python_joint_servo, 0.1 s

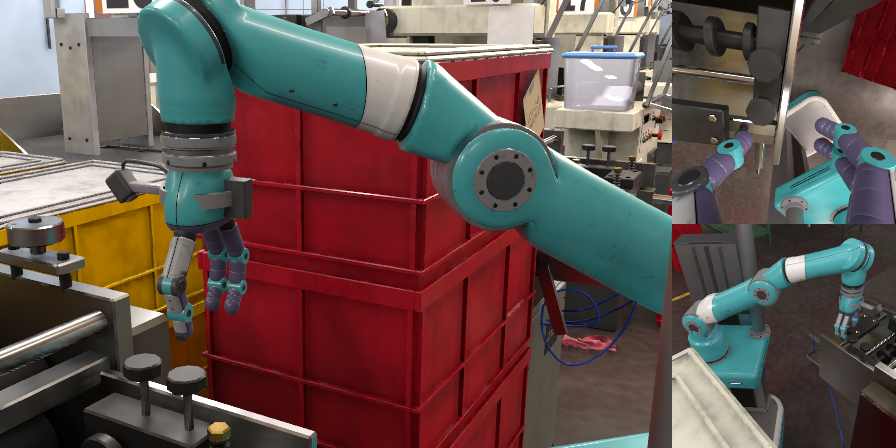R joints -80 52 20 -51 135 64, 145 491 1056, 0 2 -100, 83 -56 0, 51, tips 0 -33 122, 10 32 123, -10 32 123. Torso joints 506. Camera -464 534 1285, 94 -24 -25, -25 -97 0
arm.servo_j([-1.399, 0.912, 0.354, -0.887, 2.364, 1.113])
arm.gripper.move(0.051)
arm.move_thumb(0.000, -0.033, 0.122)
arm.move_index(0.010, 0.032, 0.123)
arm.move_middle(-0.010, 0.032, 0.123)
torso.move(0.506)

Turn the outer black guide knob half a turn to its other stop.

arm.servo_j([-1.424, 0.965, 0.330, -0.844, 2.310, 1.343])
arm.move_thumb(0.000, -0.034, 0.122)
